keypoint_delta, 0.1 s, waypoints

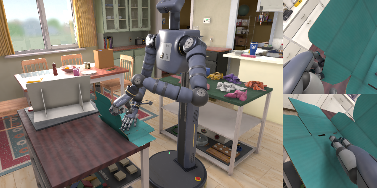R -76 679 1193, -7 98 -16, -38 -17 -91, 31, tips 56 104 74, 27 144 96, 5 156 99, -17 146 97, -40 121 88. L -121 491 1001, 3 100 0, 99 -3 14, 30, tips 16 -16 107, 16 -77 107, 6 -44 75, -10 -40 66, -21 -39 60. Base. Camera 1468, -1 34 94, 100 2 0

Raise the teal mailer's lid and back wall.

R498509498500497498511506525t500500501i500497503m500488512r500496504l500501498 L544492530500499500509501504t500500500i501501499m501500499r500500500l500499499 B500500500
